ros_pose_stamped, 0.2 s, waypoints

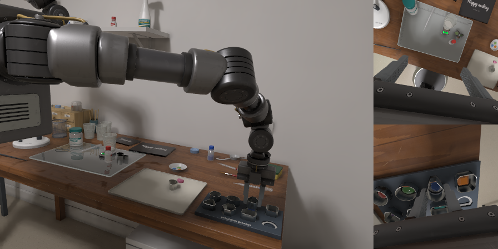R 556 -549 803, 0 0 -100, 20 -98 0, 33. L 425 201 1161, 25 7 -97, 28 -96 0, 110. Base. Camera -191 -743 1209, 83 51 -22, 54 -84 6
right_pose: {position: {x: 0.5556, y: -0.5488, z: 0.8031}, orientation: {x: -0.995, y: -0.102, z: 0.001, w: 0.001}}
right_gripper: {position: 0.0331}
left_pose: {position: {x: 0.4247, y: 0.2009, z: 1.1609}, orientation: {x: -0.982, y: -0.140, z: -0.129, w: 0.018}}
left_gripper: {position: 0.1100}
base: {forward: 0.0000, left: 0.0000, turn_left: 0.000}

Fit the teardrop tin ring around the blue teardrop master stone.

right_pose: {position: {x: 0.5557, y: -0.5489, z: 0.7919}, orientation: {x: -0.995, y: -0.102, z: 0.001, w: 0.001}}
right_gripper: {position: 0.0300}
